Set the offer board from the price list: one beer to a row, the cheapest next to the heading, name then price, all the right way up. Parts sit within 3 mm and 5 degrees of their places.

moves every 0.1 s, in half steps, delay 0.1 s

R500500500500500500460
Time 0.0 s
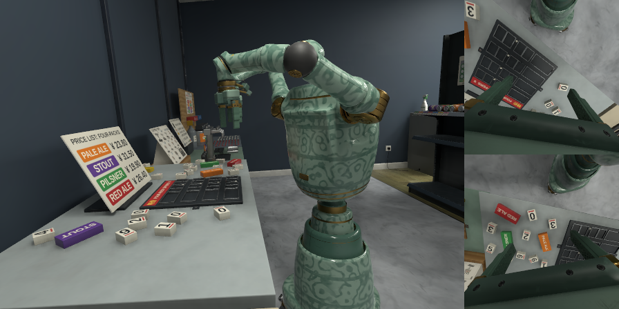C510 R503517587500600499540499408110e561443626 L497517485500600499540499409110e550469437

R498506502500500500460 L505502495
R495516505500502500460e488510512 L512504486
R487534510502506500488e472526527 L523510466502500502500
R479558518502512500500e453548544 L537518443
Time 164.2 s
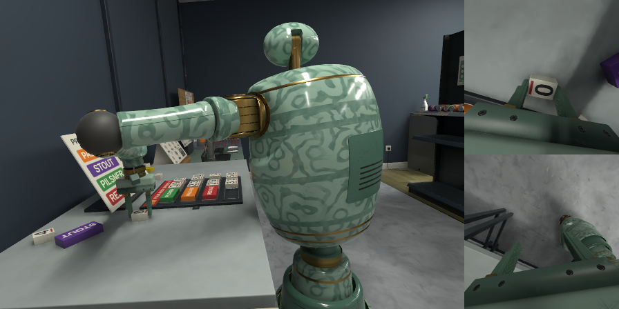C510 R579548575500600500569500428085e646511552 L421580447500600499401500487049e435507379

L503442510
L506448527500502500500
L509458553
L515468580500504500500
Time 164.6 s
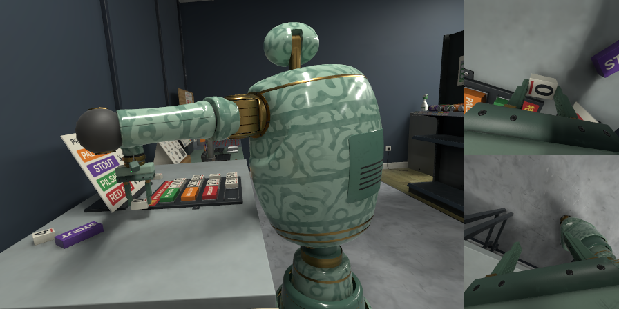C510 R579548575500600500569500428085e646511552 L421569451500600500401500487049e433505382

L521478608500506500500
L525486625500506500500e465488621
L525494631500506500500e473488626
L525498631502506500500e485492627
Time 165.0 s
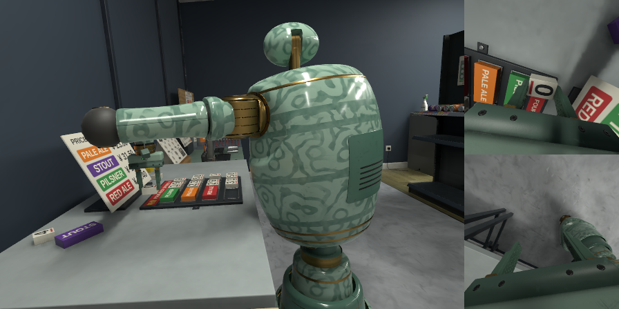C510 R579548575500600500569500428085e646510552 L425565474500600499400500491049e426503406

L525500631502506500500
L527498633502506500500
L527500631502506500500
L525500633502506500500
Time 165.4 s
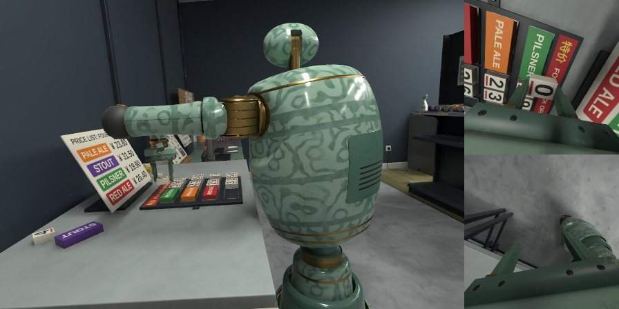C510 R579548575500600500569500428085e646511552 L430565501501600499400500495049e427503433

L525502633
L525506629504506500500
L522510614504506502500
L516514594
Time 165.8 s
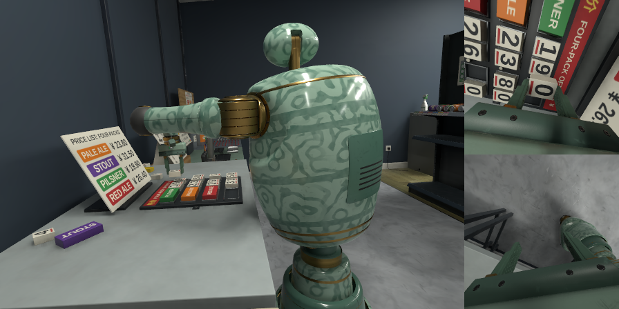C510 R579548575500600500569500428085e646511552 L435566528501600499400501499049e438505459

L510518565502502502500
L505518539
L501514516
hold
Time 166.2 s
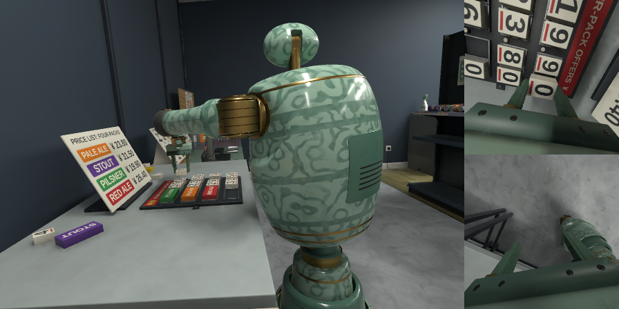C510 R579548575500600500569500428085e646511552 L438569540500600499400500501049e447508469

hold
L498500498
hold
hold
hold
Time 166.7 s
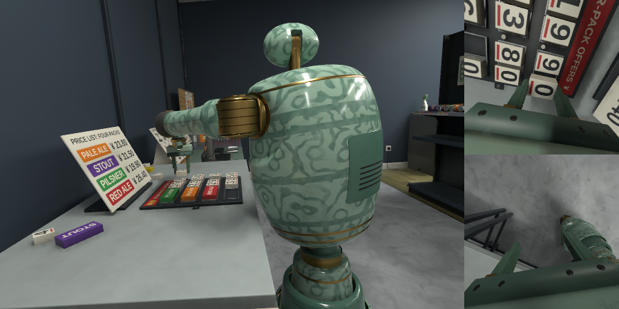C510 R579548575500600500569500428085e646511552 L437570540500600500400500501049e446509469

hold
hold
L500498498
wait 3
L498508500
L494516501
L494522501
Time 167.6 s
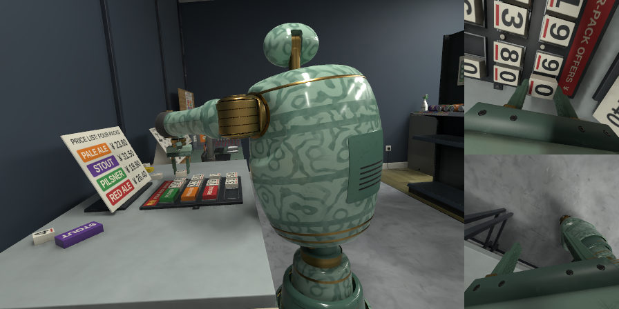C510 R579548575500600500569500428085e646511552 L437572540500600500400500501049e447510469

L498522500
L500520498
L500516500
L500514500
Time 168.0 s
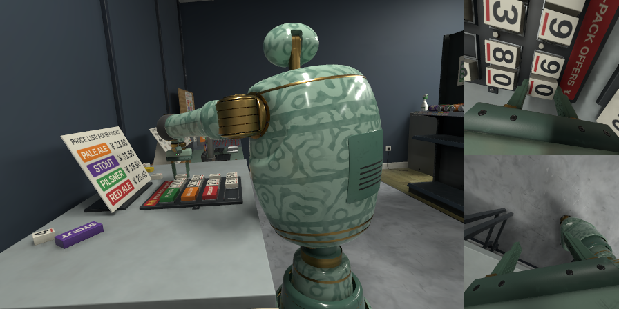C510 R579548575500600500569500428085e646511552 L436576540500600500400500501049e448512470

L500512498
L500508498
hold
hold
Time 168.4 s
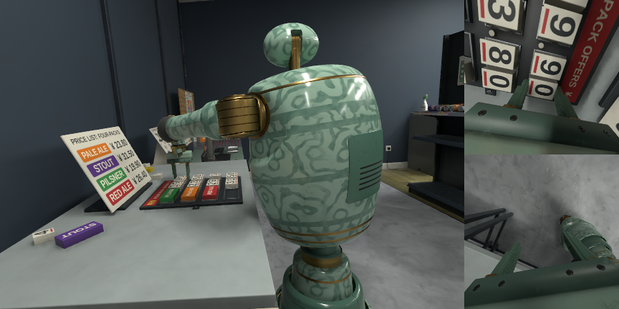C510 R579548575500600500569500428085e646511552 L436578540500600500400500501049e448513470

hold
L500500498500500500513
L500498498
L500496498
L500490498
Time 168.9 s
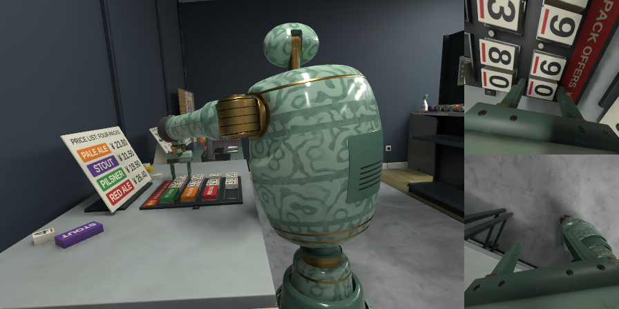C510 R579548575500600500569500428085e646511552 L436578540500600500400500501062e448513470

L500476498
L500460498500500500506
L503454488
L504458472500498498500
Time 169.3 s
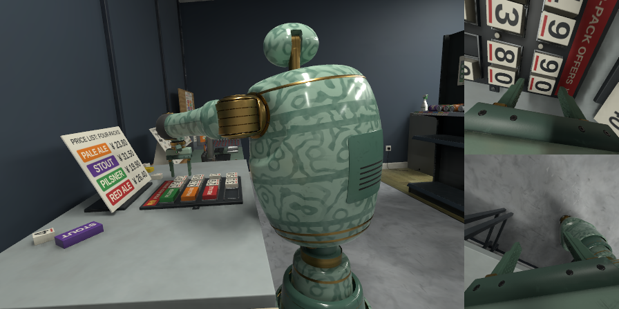C510 R579548575500600500569500428085e646511552 L436571540500600500400500501068e446509468

L503474442500492498500e451474440
L501488414500488500500
L500498386500486500500
L497500367498484498500
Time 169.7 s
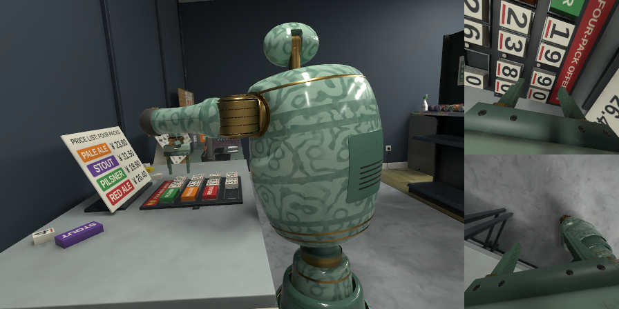C510 R579548575500600500569500428085e646511552 L437568524499600501400499494068e434505451

L490500359498482498500
L482498358498480498500
L474500361498480498500
L466500363498482498500
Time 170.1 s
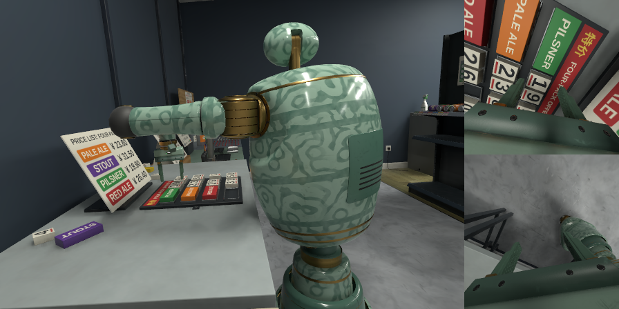C510 R579548575499600500569500428085e646511552 L434567495500600501402500480068e426503423

L455500366498482500500
L447500369496482500500
L437500374496482500500
L428500379498482500500
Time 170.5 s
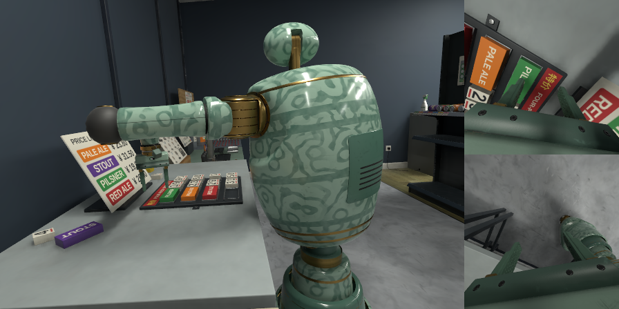C510 R579548575499600500569500428085e646511552 L423567468500600500405500468068e428504397

L418500385498480500500
L411500390498480500500
L402500397498482500500
L396500405500482500500
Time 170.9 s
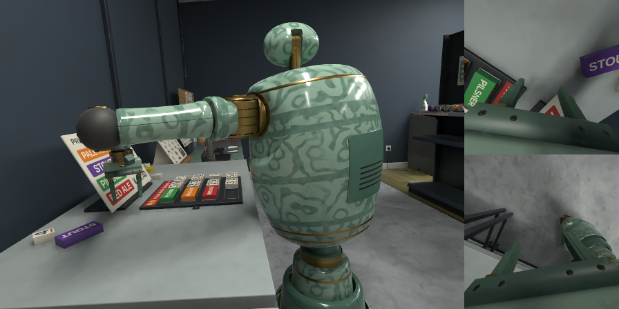C510 R579548575500600500569500428085e646511552 L405567446500600500410500456068e434505380

L389502414500482502500
L384504420498482502500
L380508427498482502500
L379510435500482502500e478496542
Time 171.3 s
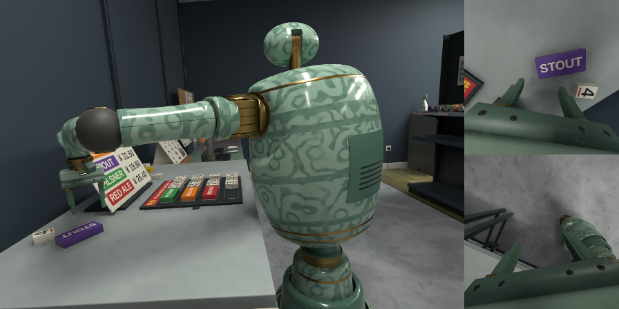C510 R579548575500600500569500428085e646511552 L382568429501600500417501444068e434505380

L390514446500482502500
L405514458500486504500
L436518472498490502500
L461518487
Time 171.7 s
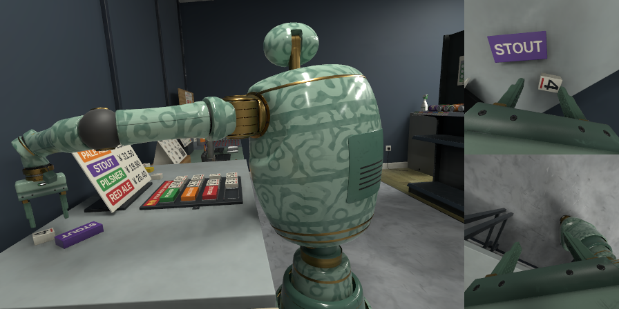C510 R579548575500600500569500428085e646511552 L363572420501600500423501436068e429506393

L480512494
L492506499
L498502500
L500500500500500502500
